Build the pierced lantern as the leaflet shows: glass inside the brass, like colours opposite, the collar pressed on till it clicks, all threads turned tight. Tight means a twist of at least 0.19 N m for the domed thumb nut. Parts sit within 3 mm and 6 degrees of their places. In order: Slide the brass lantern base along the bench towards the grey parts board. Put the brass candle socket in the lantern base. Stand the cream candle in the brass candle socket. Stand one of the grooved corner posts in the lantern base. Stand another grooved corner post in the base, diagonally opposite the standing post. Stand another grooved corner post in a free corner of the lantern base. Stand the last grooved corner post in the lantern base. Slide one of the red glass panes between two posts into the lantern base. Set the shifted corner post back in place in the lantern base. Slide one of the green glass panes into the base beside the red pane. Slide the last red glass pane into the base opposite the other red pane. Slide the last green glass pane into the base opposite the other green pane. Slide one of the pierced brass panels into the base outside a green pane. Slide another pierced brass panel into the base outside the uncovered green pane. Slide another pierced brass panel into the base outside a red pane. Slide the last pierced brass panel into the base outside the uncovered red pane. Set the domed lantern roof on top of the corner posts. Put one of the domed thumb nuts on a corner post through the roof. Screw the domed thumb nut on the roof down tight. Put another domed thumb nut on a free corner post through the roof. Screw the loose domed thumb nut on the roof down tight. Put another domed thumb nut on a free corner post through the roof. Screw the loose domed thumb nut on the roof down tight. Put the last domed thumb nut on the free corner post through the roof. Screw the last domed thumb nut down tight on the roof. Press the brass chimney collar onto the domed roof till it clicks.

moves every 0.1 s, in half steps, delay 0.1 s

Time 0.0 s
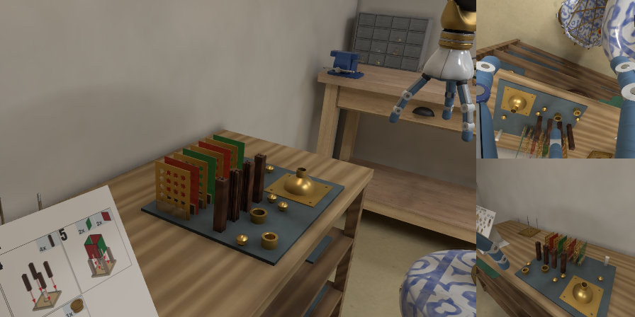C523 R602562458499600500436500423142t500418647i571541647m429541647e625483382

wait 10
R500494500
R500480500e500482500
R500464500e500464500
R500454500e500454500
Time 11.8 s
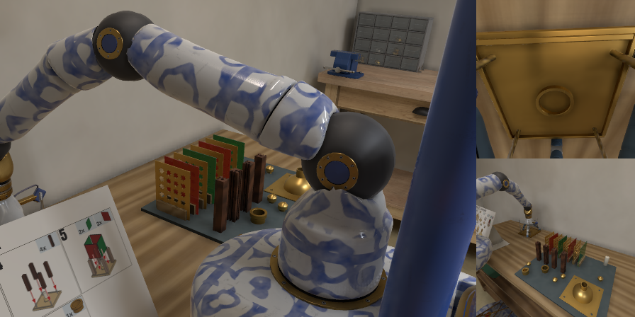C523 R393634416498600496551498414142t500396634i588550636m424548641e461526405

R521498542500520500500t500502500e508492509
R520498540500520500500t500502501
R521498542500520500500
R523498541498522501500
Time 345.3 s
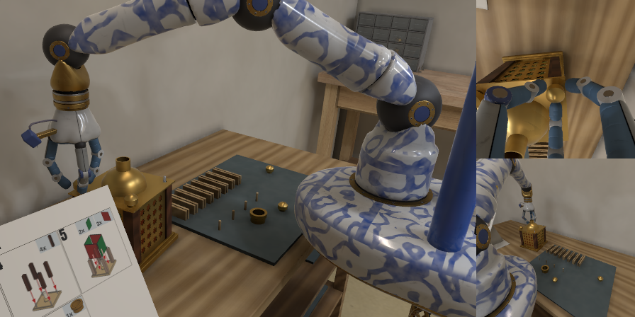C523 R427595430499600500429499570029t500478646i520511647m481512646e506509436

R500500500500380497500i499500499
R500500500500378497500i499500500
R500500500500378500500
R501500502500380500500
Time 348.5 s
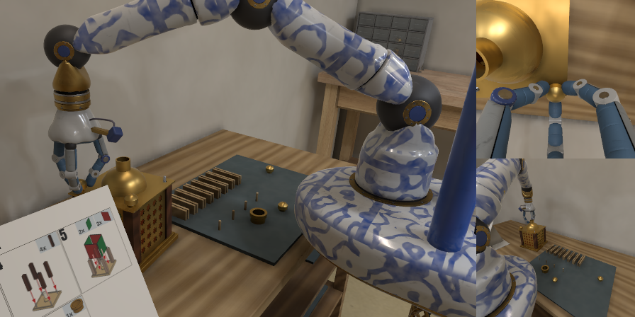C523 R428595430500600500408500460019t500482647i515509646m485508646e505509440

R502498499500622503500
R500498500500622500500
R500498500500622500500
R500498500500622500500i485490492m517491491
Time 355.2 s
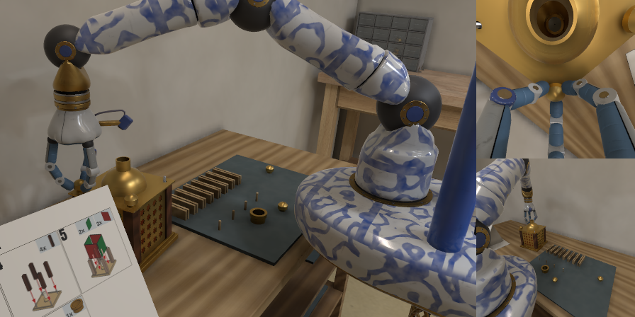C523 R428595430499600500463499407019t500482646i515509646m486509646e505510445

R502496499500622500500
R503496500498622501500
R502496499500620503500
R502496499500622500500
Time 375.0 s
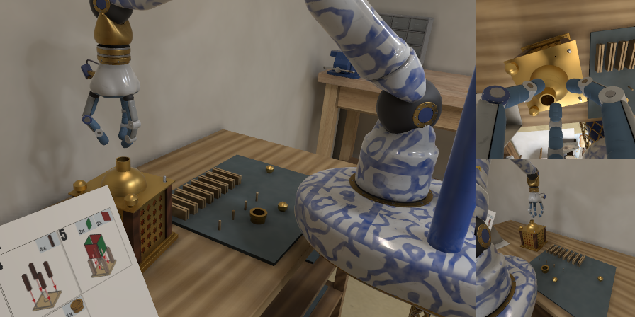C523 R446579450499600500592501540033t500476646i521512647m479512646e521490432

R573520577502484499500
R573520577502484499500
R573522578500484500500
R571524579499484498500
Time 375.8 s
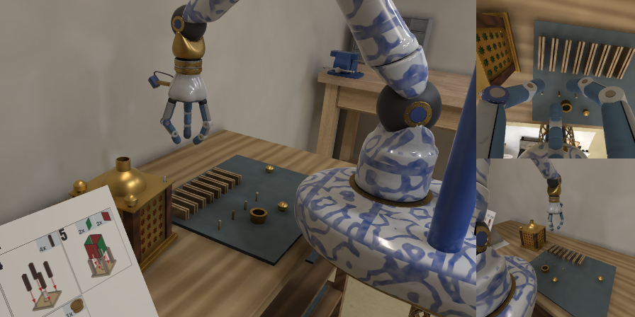C523 R477588484500600500580500560033t500476646i521512647m479512646e533480447

R573522577500484500500
R573522578502484499500
R572522576502486499500
R571522576499486498500
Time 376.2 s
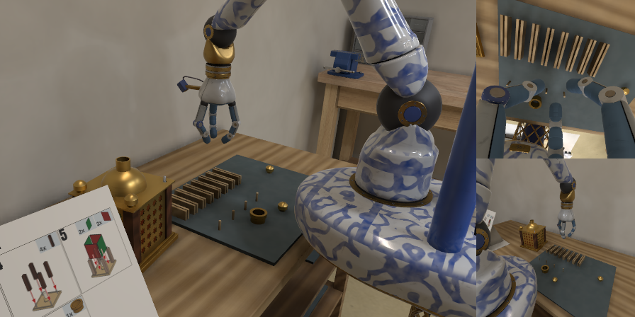C523 R492593500499600500572500569033t500476646i521512647m479512646e537479456

R571520579499484498500
R572522580502484499500
R573522577502484499500
R571522576500484500500
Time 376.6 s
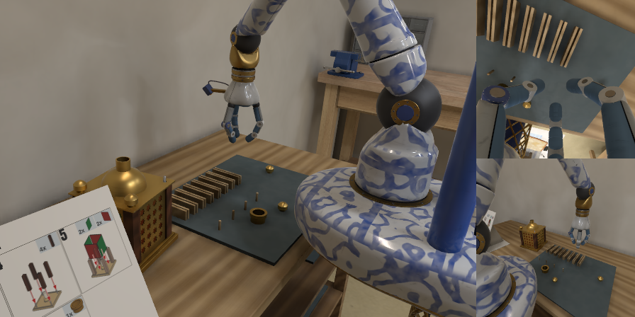C523 R507598517500600500564500577033t500476646i521512647m479512646e539481466

R572522576500484500500
R572526576502484499500
R567538574502486499500
R559552563500488500500
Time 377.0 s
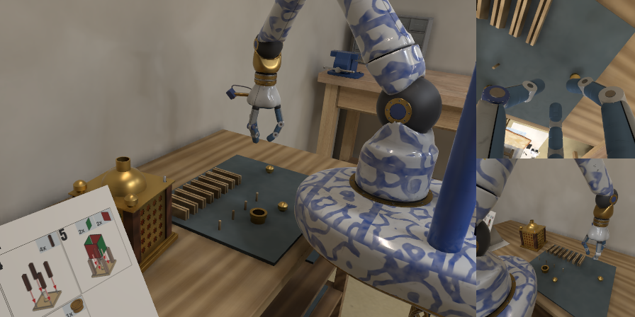C523 R522604533500600500554500584033t500476646i521512647m479512646e542486479

R542564546501490502500
R523566525
R509554511502498499500
R503536503
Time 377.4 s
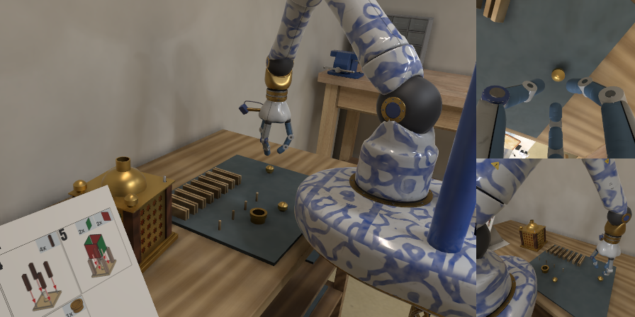C523 R528616540500600500551500586033t500476646i521512647m479512646e542492488

R502518499
hold
hold
hold
R500512503
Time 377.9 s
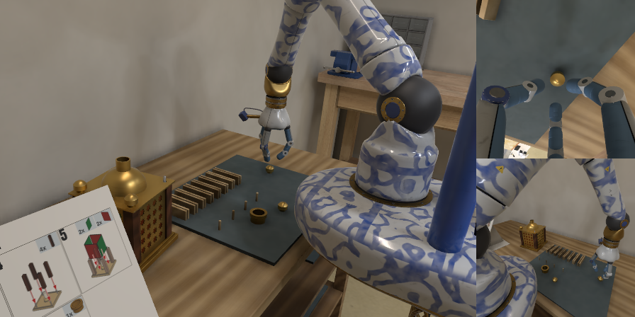C523 R528620540500600500550500586033t500476646i521512647m479512646e541495490

R500524503501500502500
R500534503
R498538501
R498536501
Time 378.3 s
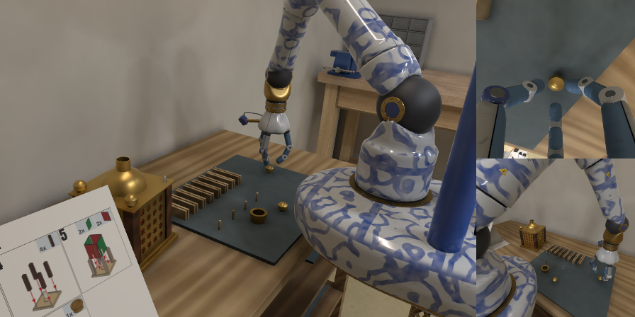C523 R528625541500600500550500586033t500476646i521512647m479512646e540499494

R500526500
R500512500
hold
hold
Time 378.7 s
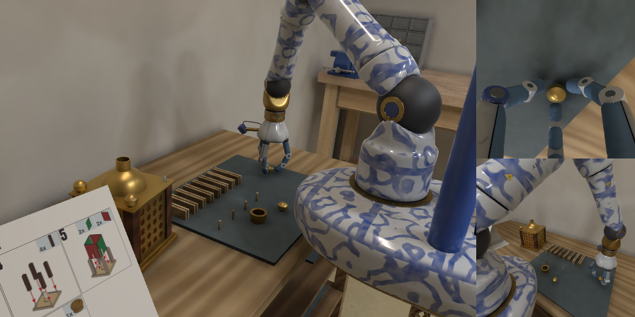C523 R528630541500600501550500586033t500476646i521512647m479512646e540501495

hold
Rt500504500i496497500m504498500
hold
Rt500504500i495497500m504498500
Rt500504500i495497500m504498500
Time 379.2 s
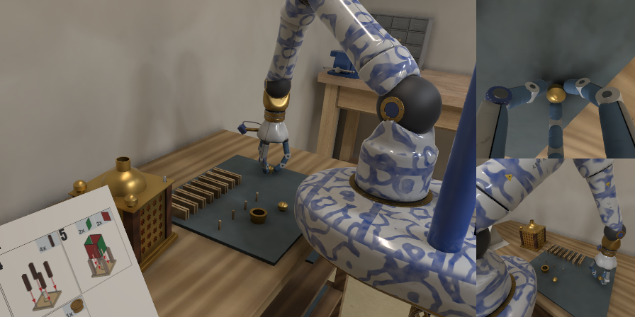C523 R528630541500600501550500586025t500480646i517510647m482511646e540501495

Rt500504500i495497500m504497500
Rt500504500i500500499m499500500
Rt500502499i495497497m504497498
Rt500507497i488494494m511494495
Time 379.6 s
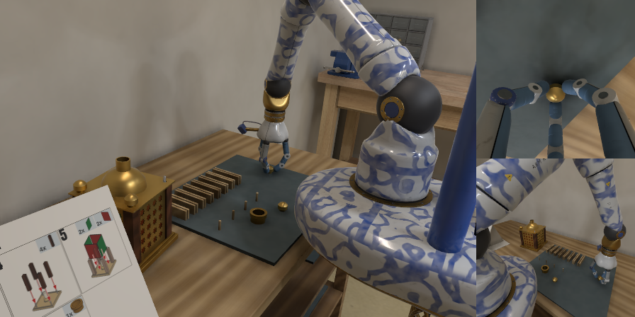C523 R528630541500600501550500586022t500482647i516509647m482510647e540501495

Rt500511494i483490491m517490491
Rt500512494i483490491m517491491
Ri484491491
hold
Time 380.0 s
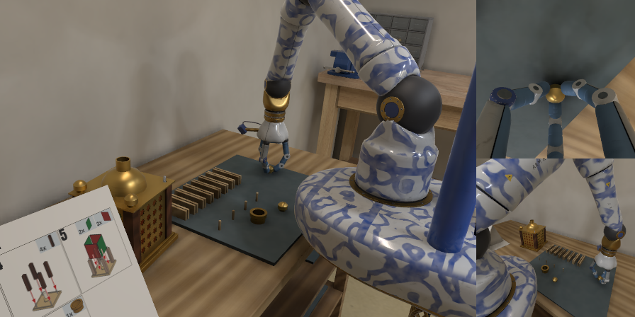C523 R528630541500600501550500586019t500483646i514508646m484509646e540501495

hold
R499482496500494500500
R494466489500486500500
R486466476500468500500
R474474462499448498500
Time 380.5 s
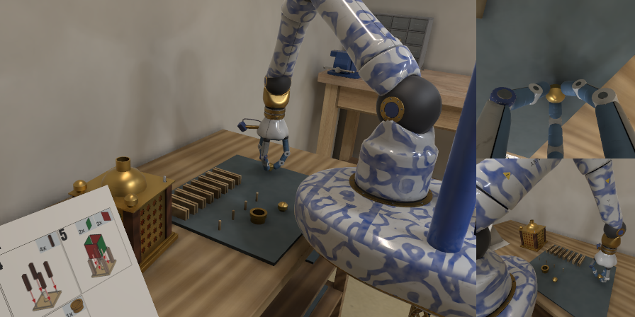C523 R527626539500600501544499590019t500483646i514508646m484509646e541497492

R468478454499436498500
R464476449498430501500
R466476448498428501500
R466476448500428500500
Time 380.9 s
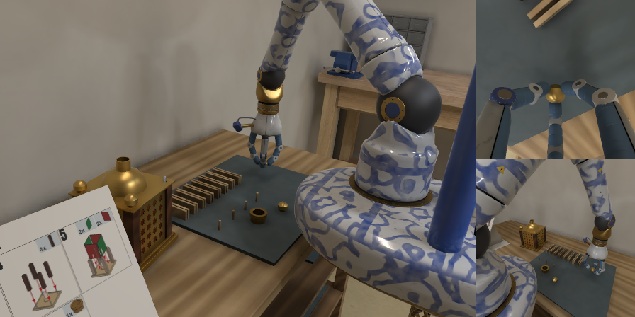C523 R520621529499600500497499600019t500483646i514508646m484509646e542491486

R466476448499428498500
R466476448499430498500
R466476448500430500500
R464476446498430501500m517492490
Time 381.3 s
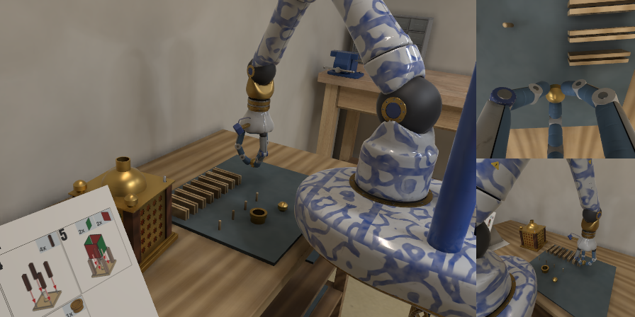C523 R513616518500600501447499585019t500483646i514508646m484509646e543486480

R465476446497428500500
R464476449499428498500
R464476449500430500500
R465476446500430500500
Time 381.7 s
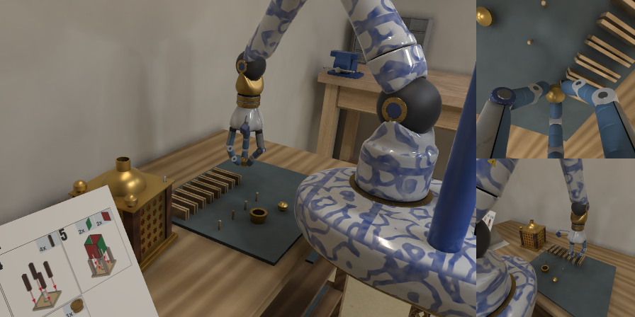C523 R505611507500600500411500546019t500483646i515508646m484509646e545483476

R466476448500430500500
R466476448499428498500
R466476448499428498500
R464478449498430501500
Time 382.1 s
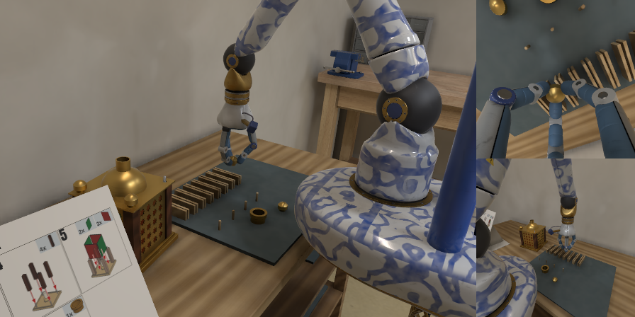C523 R498606495500600501400500494019t500483646i515508646m485509646e545480472

R464476449498430501500
R464476449500428500500
R466476448500428500500
R465476446499430498500
